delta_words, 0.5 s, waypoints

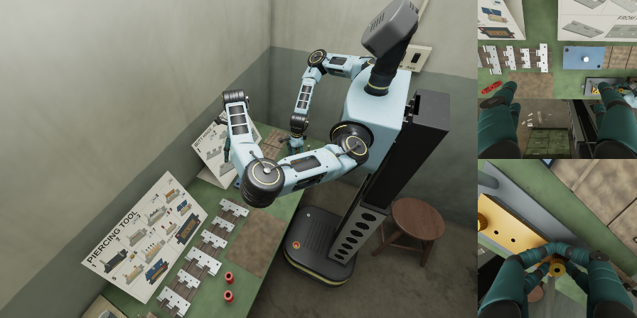R 224 932 836, 1 100 -1, -18 1 98, 0, tips 19 -6 126, 19 3 125, -19 17 131, -19 -18 131. L -47 640 608, 0 100 0, 49 0 87, 112, tips 19 66 131, 19 -66 131, -19 -66 131, -19 66 131. Base. Camera 1002, -6 75 66, 100 8 0

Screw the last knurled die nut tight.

R right 10 up 1 away 20 cw 74 open 19t500488505i500514504m500497499r500502499 L right 0 tipaway 0 B499500500
